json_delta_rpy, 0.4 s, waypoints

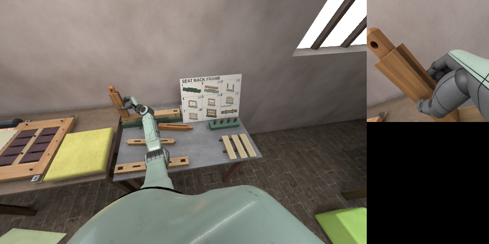R 900 -133 223, 61 73 -31, 77 -63 3, 36, tips 20 27 149, 32 82 150, 9 83 150, -13 51 68. Base. Head -40 50. Camera 89 -50 833, 49 -41 -77, -64 -77 0

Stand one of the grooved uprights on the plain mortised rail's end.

{"arm": {"position": {"x": 0.9, "y": 0.6, "z": -0.8}, "rotation": {"roll": 0.0, "pitch": 0.1, "yaw": 0.0}, "grip": 0.43, "thumb": {"thumb_x": -0.1, "thumb_y": -6.3, "thumb_z": 0.0}, "index": {"index_x": -0.6, "index_y": 7.5, "index_z": 0.0}, "middle": {"middle_x": -0.4, "middle_y": 7.4, "middle_z": 0.0}, "ring": {"ring_x": 0.0, "ring_y": -1.5, "ring_z": 5.0}}, "base": {"forward": 0.2, "left": 0.0, "turn_left": 0.0}, "head": {"pan": 0.1, "tilt": 0.0}}
